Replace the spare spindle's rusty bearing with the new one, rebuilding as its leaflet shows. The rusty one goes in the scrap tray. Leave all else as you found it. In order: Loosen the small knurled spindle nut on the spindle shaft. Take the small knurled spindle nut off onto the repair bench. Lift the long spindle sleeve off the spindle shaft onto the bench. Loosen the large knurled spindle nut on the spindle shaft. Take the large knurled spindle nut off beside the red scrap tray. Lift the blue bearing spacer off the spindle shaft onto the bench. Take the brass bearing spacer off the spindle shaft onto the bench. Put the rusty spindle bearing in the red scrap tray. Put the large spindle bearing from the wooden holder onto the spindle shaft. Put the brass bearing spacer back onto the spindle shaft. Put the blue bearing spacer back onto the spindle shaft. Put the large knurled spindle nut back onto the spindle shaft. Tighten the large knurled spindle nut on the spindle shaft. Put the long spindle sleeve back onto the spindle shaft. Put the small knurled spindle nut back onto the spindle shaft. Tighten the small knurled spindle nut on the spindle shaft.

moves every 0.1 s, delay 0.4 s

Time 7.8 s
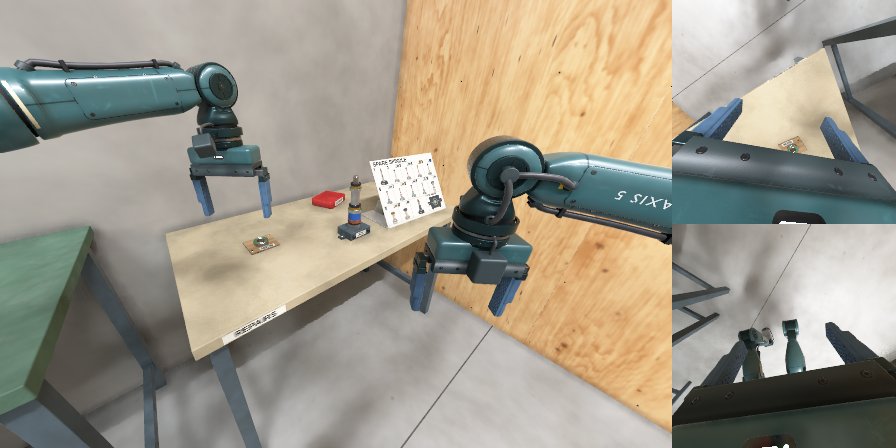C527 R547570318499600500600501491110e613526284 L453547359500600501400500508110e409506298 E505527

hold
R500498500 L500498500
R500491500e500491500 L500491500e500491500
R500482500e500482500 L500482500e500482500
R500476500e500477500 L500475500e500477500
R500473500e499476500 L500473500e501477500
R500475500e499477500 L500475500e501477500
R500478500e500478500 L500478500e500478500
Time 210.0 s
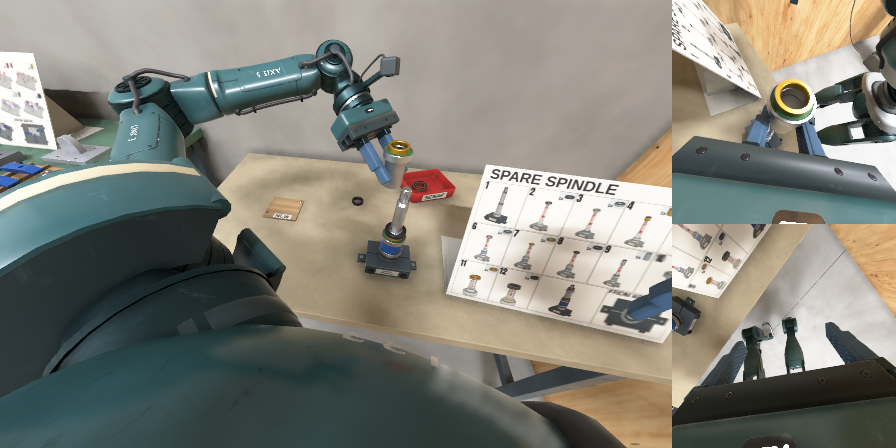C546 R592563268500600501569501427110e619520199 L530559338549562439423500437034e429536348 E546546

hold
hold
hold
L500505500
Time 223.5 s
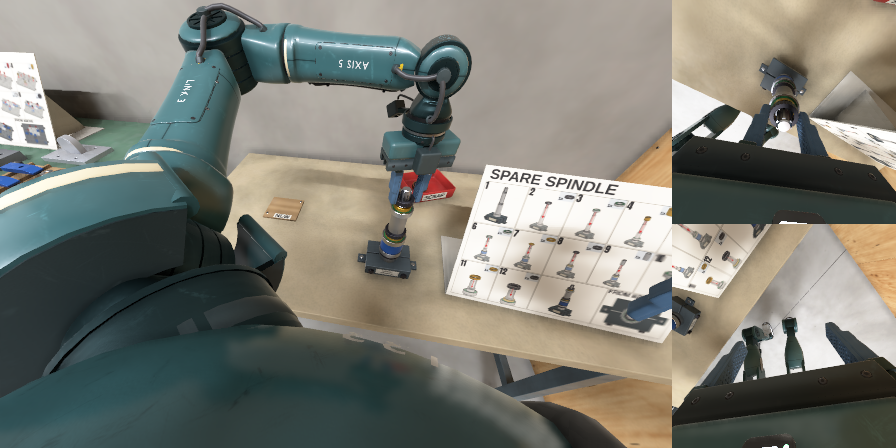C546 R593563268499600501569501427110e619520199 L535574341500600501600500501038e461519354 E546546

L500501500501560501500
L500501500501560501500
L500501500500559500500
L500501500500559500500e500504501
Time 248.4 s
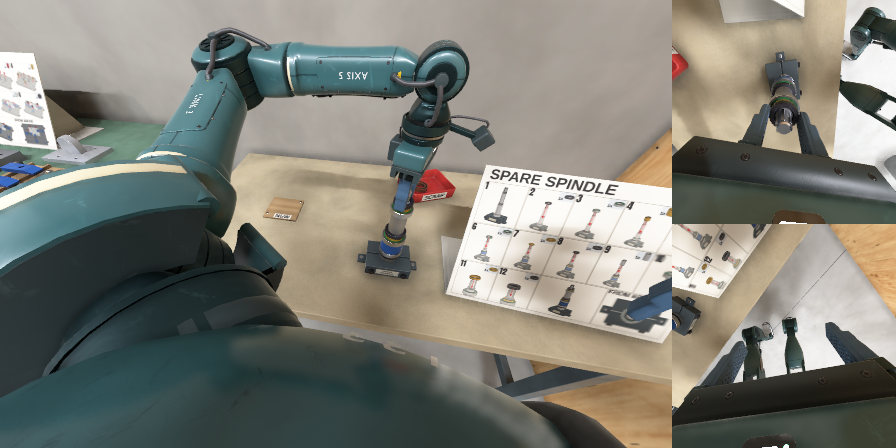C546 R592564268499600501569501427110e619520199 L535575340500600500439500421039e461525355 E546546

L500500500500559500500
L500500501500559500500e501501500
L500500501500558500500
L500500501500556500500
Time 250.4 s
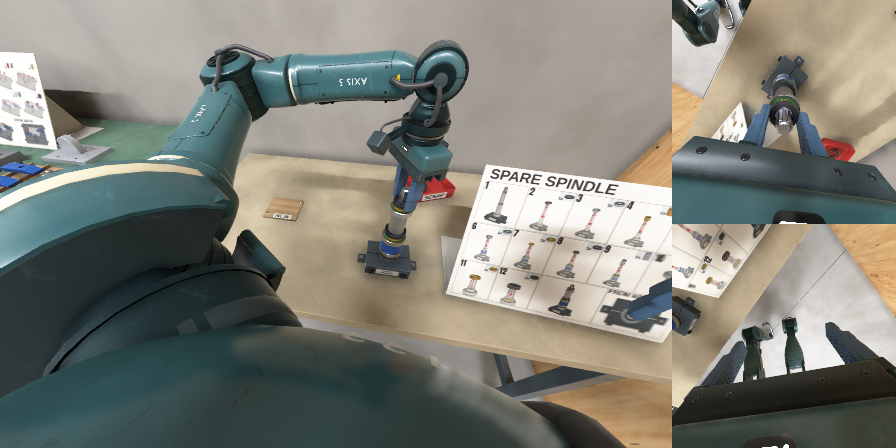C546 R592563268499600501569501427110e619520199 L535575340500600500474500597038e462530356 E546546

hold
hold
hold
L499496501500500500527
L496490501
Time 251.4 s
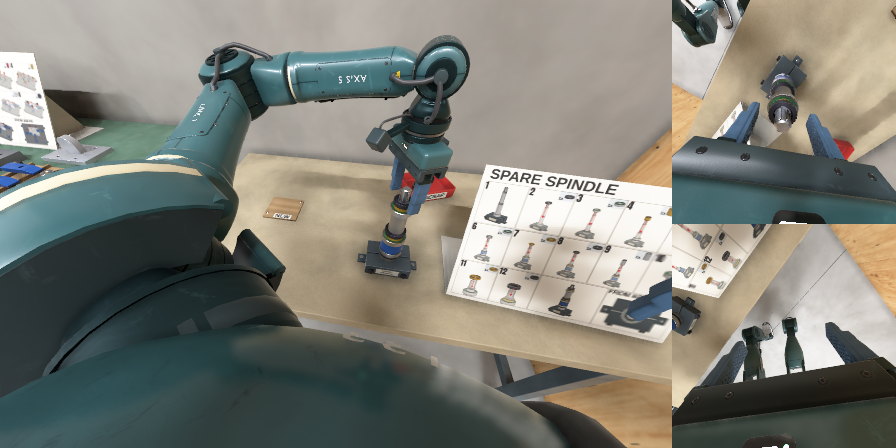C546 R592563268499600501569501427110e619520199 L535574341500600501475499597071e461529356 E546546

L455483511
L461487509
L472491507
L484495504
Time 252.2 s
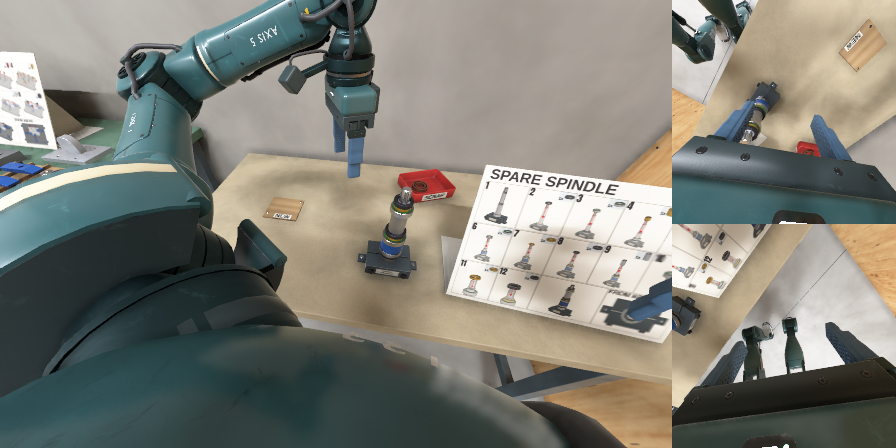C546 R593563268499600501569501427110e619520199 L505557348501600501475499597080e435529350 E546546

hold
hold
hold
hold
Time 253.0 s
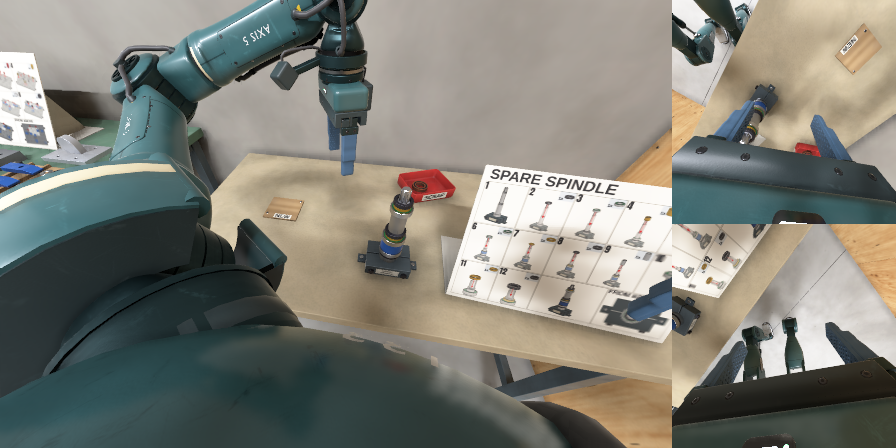C546 R593563268499600501569501427110e619520199 L503557348500600501475499597080e433530350 E546546

hold
hold
hold
hold
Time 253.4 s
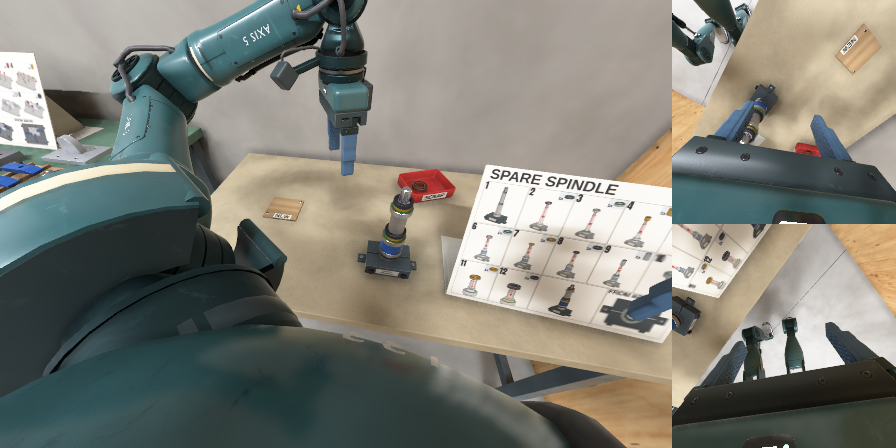C546 R593563268499600501569501427110e619520199 L503557348500600501475499597080e433530350 E546546

done
